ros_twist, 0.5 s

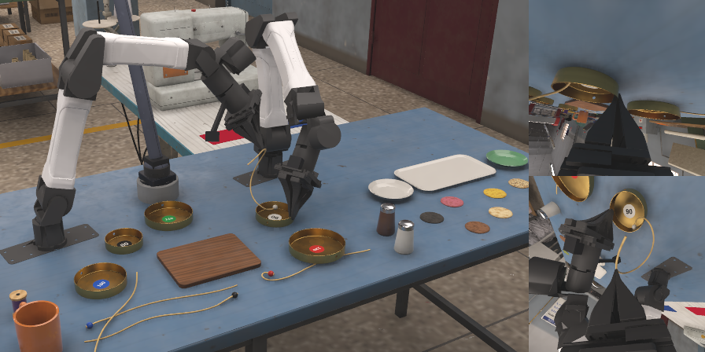R 207 150 167, 28 55 -79, -74 -40 -54, 0. L 301 175 21, 24 -59 -77, 92 40 -2, 2. Camera 1367 -749 782, -71 56 -43, 61 79 1

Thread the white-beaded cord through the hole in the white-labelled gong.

right_twist: {linear: {x: 0.076, y: 0.029, z: -0.198}, angular: {x: 0.07, y: -0.33, z: 0.16}}
right_gripper: {position: 0.000}
left_twist: {linear: {x: 0.000, y: 0.000, z: 0.000}, angular: {x: 0.00, y: 0.00, z: 0.00}}
left_gripper: {position: 0.000}
